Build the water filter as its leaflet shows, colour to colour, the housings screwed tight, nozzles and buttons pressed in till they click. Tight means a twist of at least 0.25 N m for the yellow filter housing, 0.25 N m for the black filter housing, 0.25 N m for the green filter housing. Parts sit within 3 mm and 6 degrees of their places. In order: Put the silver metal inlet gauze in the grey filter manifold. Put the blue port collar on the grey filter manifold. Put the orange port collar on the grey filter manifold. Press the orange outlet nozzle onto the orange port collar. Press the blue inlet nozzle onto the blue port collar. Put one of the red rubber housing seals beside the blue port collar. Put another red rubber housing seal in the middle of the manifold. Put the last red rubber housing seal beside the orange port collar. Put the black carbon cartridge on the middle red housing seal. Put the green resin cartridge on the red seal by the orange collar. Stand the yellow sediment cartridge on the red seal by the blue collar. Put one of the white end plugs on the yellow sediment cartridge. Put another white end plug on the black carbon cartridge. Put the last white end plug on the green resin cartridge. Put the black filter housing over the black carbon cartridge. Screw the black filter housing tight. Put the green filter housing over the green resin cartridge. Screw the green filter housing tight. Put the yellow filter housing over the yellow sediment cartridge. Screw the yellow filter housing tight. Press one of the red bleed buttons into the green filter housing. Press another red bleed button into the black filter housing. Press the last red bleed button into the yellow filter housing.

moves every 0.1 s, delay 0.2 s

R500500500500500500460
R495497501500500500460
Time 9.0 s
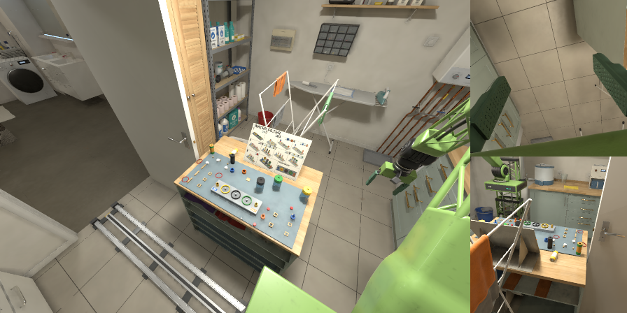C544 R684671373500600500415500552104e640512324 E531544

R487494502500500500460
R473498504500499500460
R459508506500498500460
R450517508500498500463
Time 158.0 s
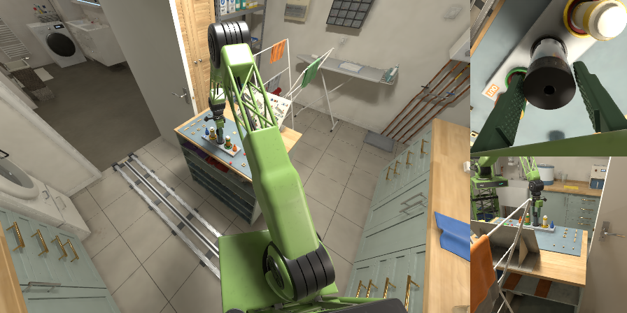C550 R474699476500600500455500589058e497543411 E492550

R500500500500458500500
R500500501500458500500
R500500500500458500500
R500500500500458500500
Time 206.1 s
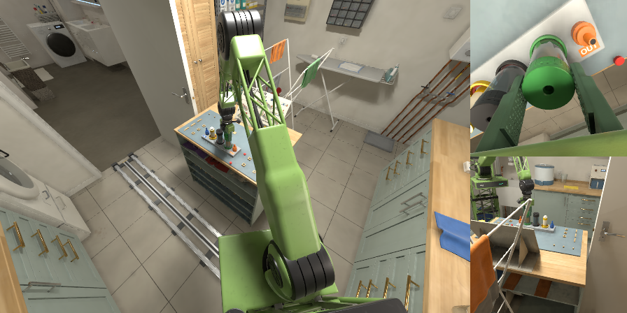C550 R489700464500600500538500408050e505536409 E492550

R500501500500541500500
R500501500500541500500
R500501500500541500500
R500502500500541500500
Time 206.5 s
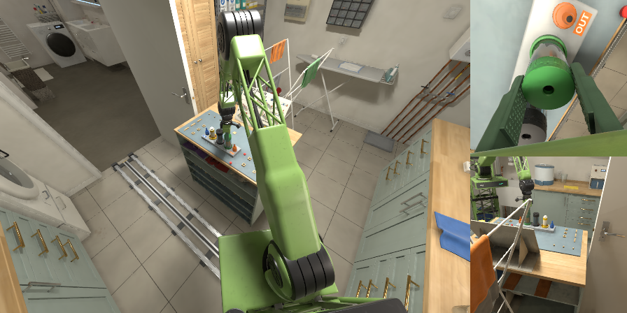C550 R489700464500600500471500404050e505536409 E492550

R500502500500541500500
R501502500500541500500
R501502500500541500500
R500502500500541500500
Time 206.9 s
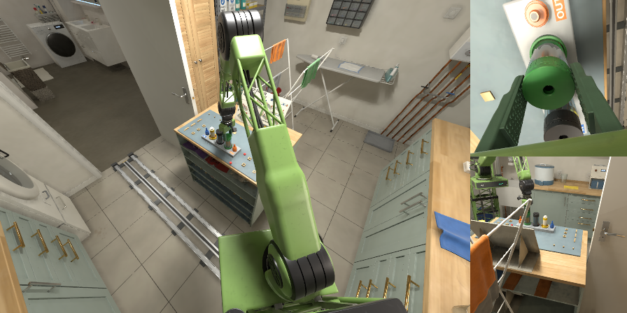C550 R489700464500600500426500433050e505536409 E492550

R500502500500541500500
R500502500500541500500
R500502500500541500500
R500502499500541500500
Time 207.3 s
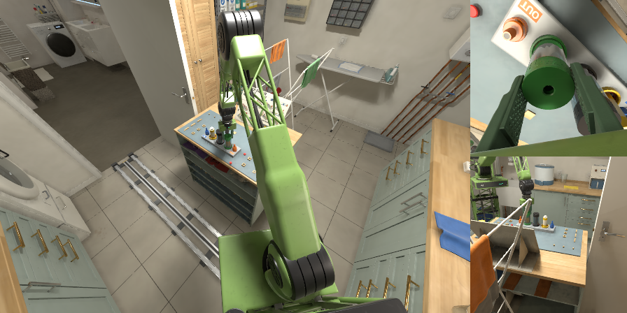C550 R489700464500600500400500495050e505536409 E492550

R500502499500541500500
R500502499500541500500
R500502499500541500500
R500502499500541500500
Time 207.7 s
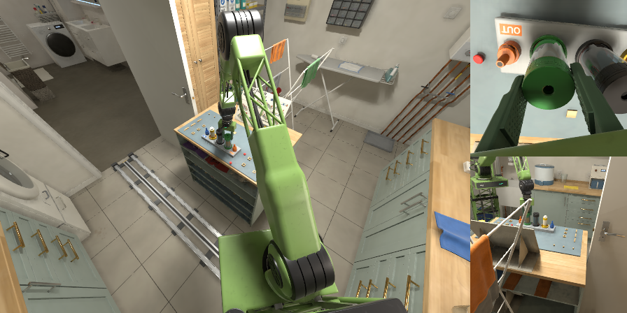C550 R489700464500600500412500547050e505536409 E492550

R500502499500541500500
R500502499500541500500
R500502499500541500500
R499502499500542500500
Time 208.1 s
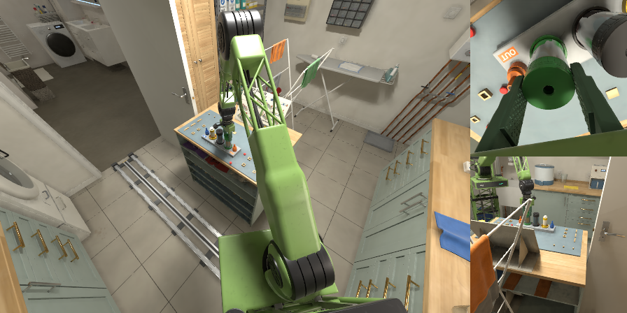C550 R489700464500600500455500589050e505536409 E492550

R499502499500542500500
R499502499500541500500
R499502500500536500500
R499502500500528500500
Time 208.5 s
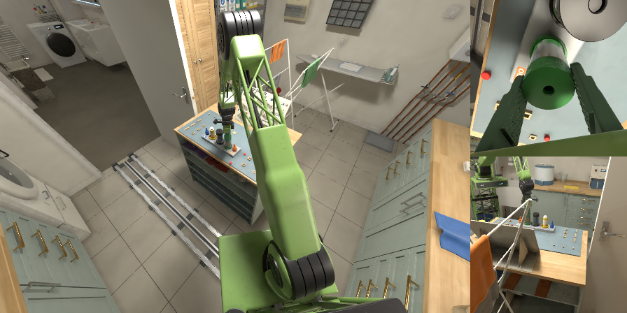C550 R489700464500600500516500599050e505536409 E492550

R499502500500522500500
R499502500500521500500
R499503500500517500500
hold
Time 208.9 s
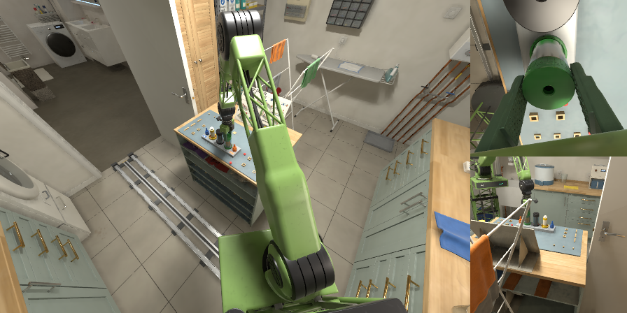C550 R489700464500600500553500585050e505536409 E492550

hold
hold
R499501500500502501513
R499499500
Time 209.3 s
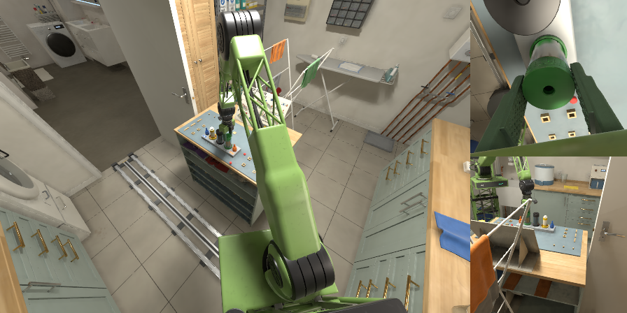C550 R489700464501600500561500579050e505536409 E492550

hold
R500496500
R500486500500501500500
R501476500500500500500
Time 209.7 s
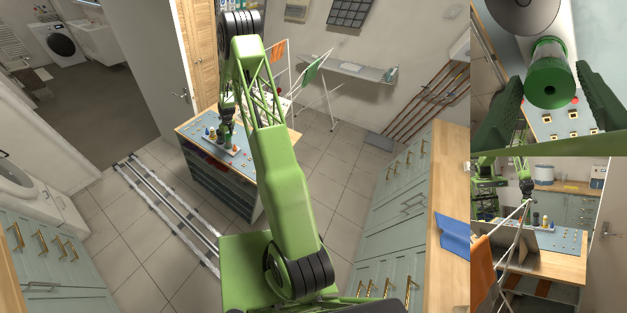C550 R489699464500600500562500578063e505536409 E492550

R506473499500496500500
R513478499500491500500
R526487499500482500500
R538496499500473500500
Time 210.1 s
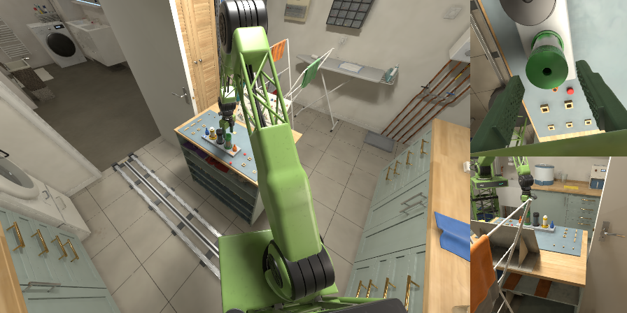C550 R491689464500600500557500582063e508528404 E492550

R545501499499468500500
R546503498500466500500
R546504498500466500500
R546504498500466499500
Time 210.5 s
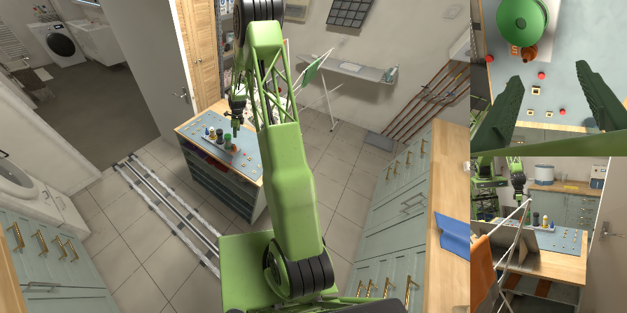C550 R512689463499600500510500600063e520526405 E492550

R546505498500466499500
R546505498500466500500
R547504498500466500500
R547504498500466500500
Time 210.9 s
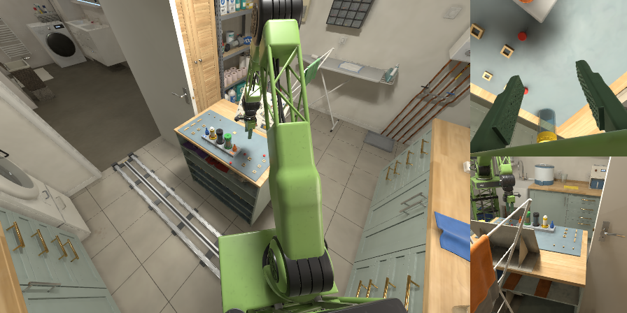C550 R529691462500600500466500594063e534526407 E492550

R546504498500467499500
R546505498500467499500
R546505498500466500500
R546504498500466500500
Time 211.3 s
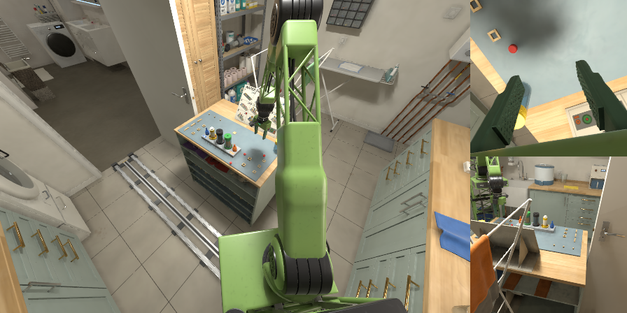C550 R552693461500600500421500561063e548526408 E492550

R547504498500466500500
R546504498500466499500
R543503498500469499500
R534503499500475500500
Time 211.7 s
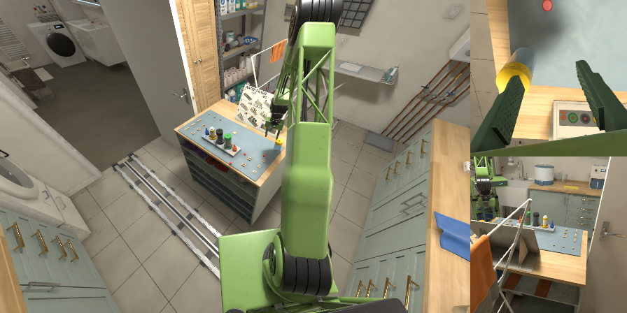C550 R571695460500600500401500515063e562528408 E492550

R523502499500483500500
R510501500
R502500500500498499500
hold
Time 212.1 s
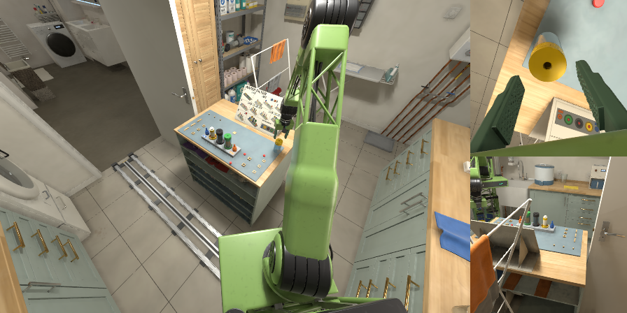C550 R580695460500600500400500495063e570529407 E492550

hold
R499508500
R499517499
R499524499
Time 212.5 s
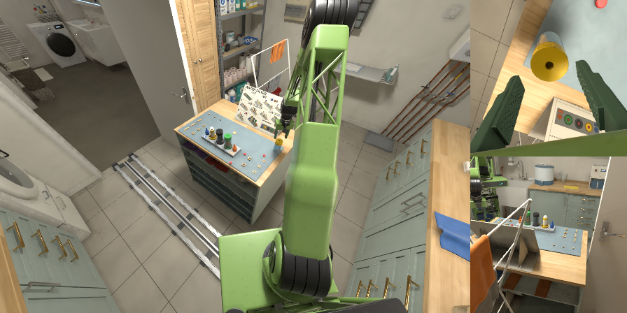C550 R579697460500600500400500494063e570530408 E492550

R500524499
R500521499
R500517500
R500509500
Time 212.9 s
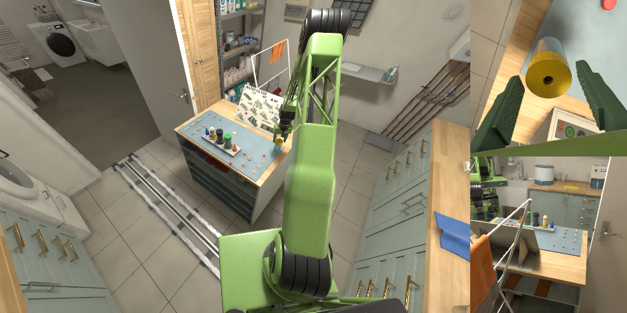C550 R579706459500600500400500494063e571537413 E492550

hold
R500501500
hold
hold
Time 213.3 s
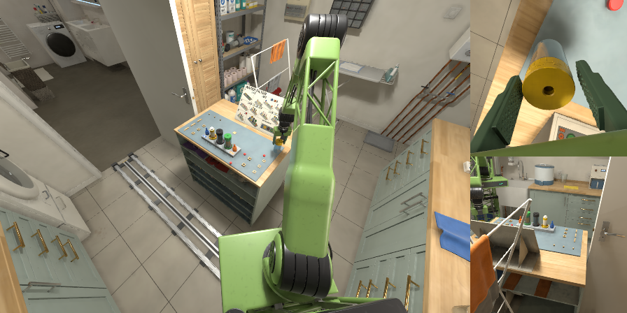C550 R579709459500600500400500494063e571539414 E492550

hold
R500499500500500500460
R500500500500500500460
R500500500500500500460
R500500500500500500460
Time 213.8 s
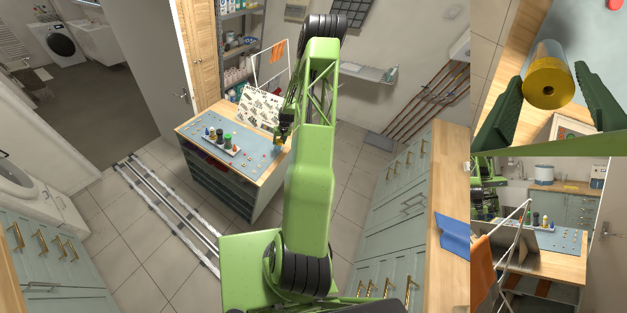C550 R579709459500600500400500494050e571539414 E492550

R500500500500500500490
R500500500500500500490
R500493500500500500490
R500481500
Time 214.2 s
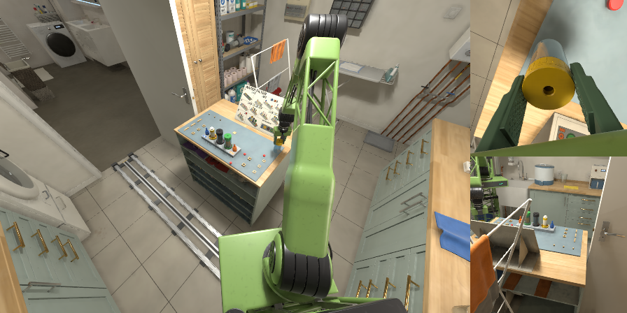C550 R579709459500600500400500494050e571539414 E492550

R495466501500497500500
R487454503500492500500
R474453506500483500500
R461461509500474500500
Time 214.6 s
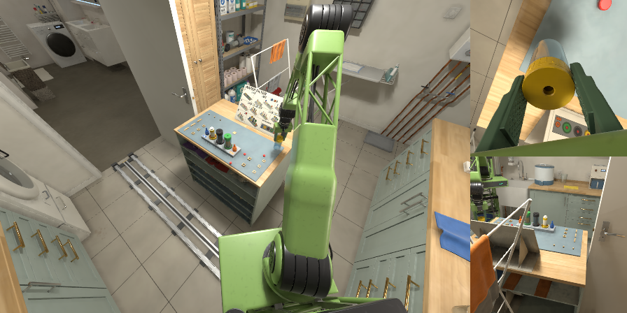C550 R575693460500600500401500486050e568529408 E492550

R451473512499469500500
R447483513499467500500
R446488513500466500500
R446491513500465501500
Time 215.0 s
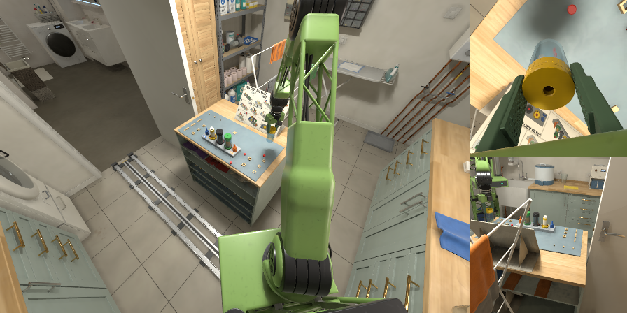C550 R557683465500600500415500448050e553521403 E492550

R446491513500465501500
R447492513500466500500
R447491513500466500500
R446491513500465500500
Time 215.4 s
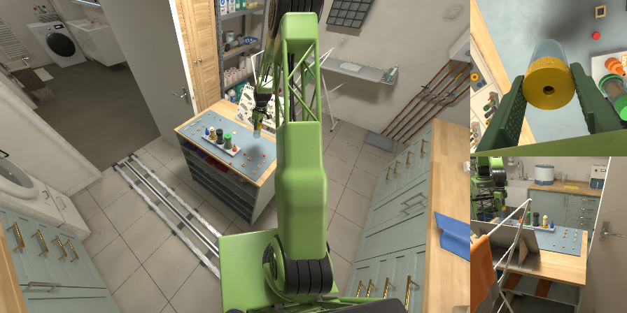C550 R531678471501600500458500409050e538521403 E492550

R447491513500465501500
R446491513500466501500
R447491513500466501500
R446491513501466500500
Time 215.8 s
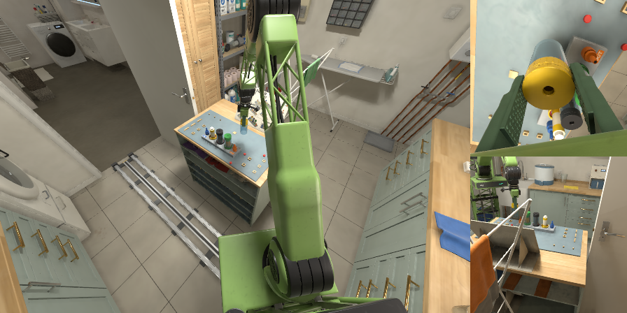C550 R511675476500600499502499400050e523523403 E492550

R447491513501466500500
R446491513500465500500
R447492513500465501500
R446493513500466501500
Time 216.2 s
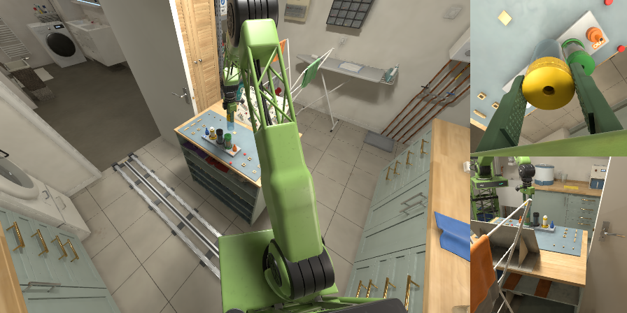C550 R488671482501600500551499414050e509526403 E492550

R448495512500467500500
R450499512500468500500
R460507510500474501500
R476514506501484501500
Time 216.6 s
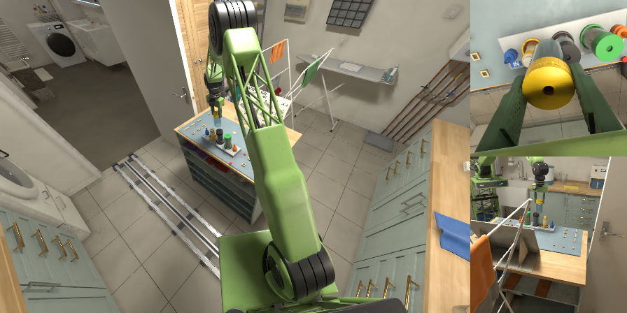C550 R466669487501600499586499450050e496532404 E492550

R490514503501493500500
R496507501
R499501500500499500500
hold
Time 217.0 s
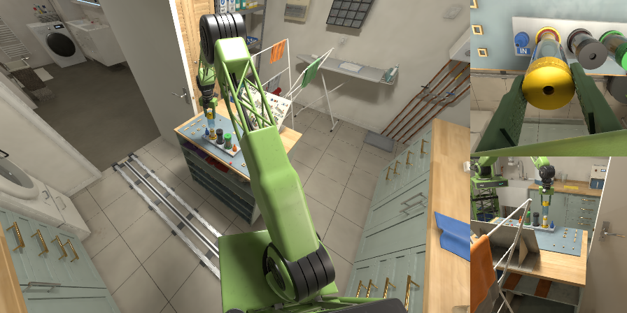C550 R459674489500600500593500463050e492537405 E492550

hold
R500505500
R500510499
R500520500
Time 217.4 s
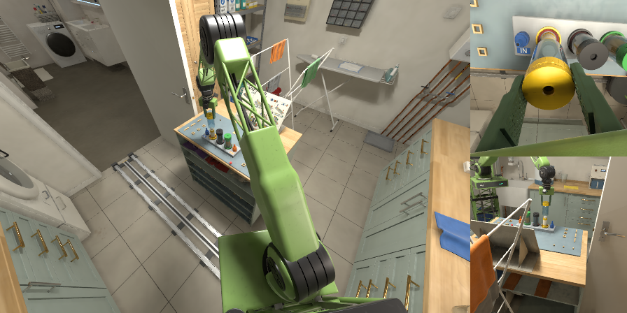C550 R459674489500600500593500464050e492538406 E492550

R500528500
R500536500
R500537500
R500533500
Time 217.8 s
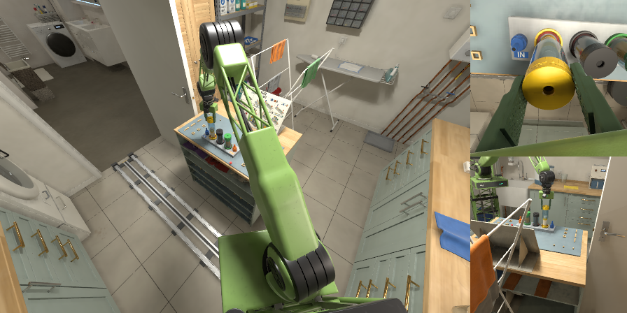C550 R459686489500600500593499464050e490544410 E492550

R500526500
R500519499
R500512499
R500506500
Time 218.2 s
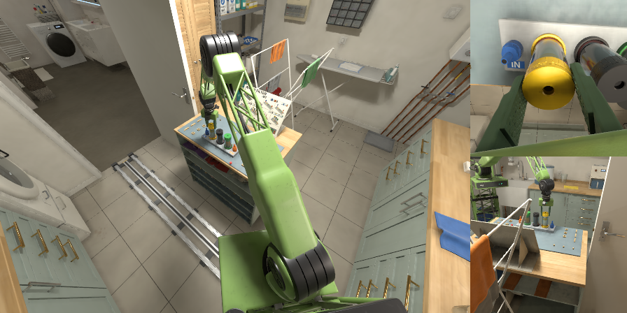C550 R459698489500600500593500464050e488552413 E492550

R500502500500503500500
R500503500500518500500
R500503500500533500500
R500503500500541500500
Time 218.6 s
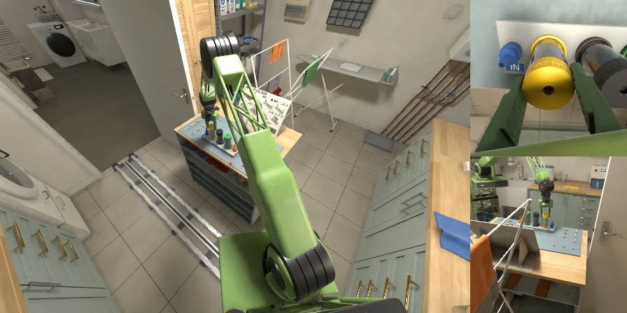C550 R459699489500600500589500454050e488552414 E492550

R500503500500543500500
R500503500500543500500
R500503500500542500500
R500503500500542500500
